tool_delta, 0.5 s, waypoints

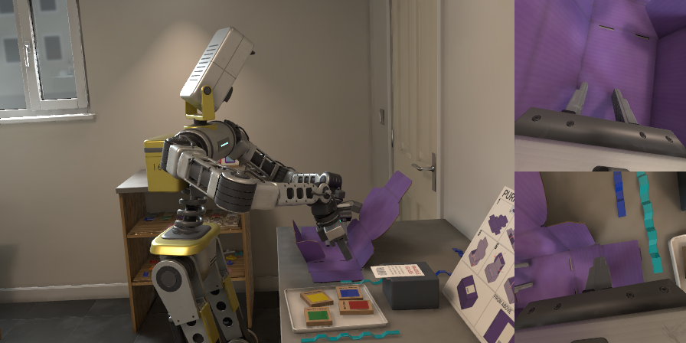R 223 515 1470, 40 90 17, 3 17 -98, 0. L 223 547 1693, -1 84 -55, -100 1 3, 44. Base. Camera 565, -1 18 98, 100 6 0

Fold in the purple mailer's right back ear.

R589494547499500500500 L489504512499497499501 B500500500
